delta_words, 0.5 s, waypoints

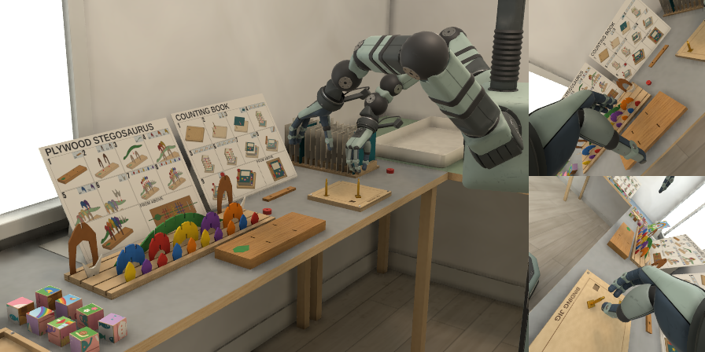R 283 591 1993, 7 99 -8, -74 0 -67, 18, tips 13 24 104, 20 54 105, 5 56 105, -8 34 55. L 119 428 1656, -1 100 0, 76 1 -65, 81, tips 13 10 103, 18 -89 104, 3 -89 105, -11 -90 102. Base. Camera 694, 0 30 96, 100 0 0

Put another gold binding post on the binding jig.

R down 6 near 2 tipaway 5 ccw 2 tipleft 4 open 1t500499500m500500500r500500500 L right 0 B500500500
